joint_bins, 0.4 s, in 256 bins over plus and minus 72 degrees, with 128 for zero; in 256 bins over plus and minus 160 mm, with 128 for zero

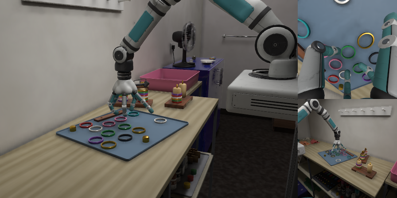R joints -2 44 95 -1 40 -80, 625 14 76, -1 -1 -100, 14 99 -1, 62, tips 0 -39 141, 113 -37 129, 23 32 140, -23 31 141, -109 -35 132. Torso joints 741. Base. Camera 36 965 443, 43 -86 -27, -89 -45 0

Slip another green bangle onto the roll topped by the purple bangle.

127 135 126 128 123 129 99 128 128 128 128 128 128 128 128 128 128 128 128 128 128 128 128 128 128 128
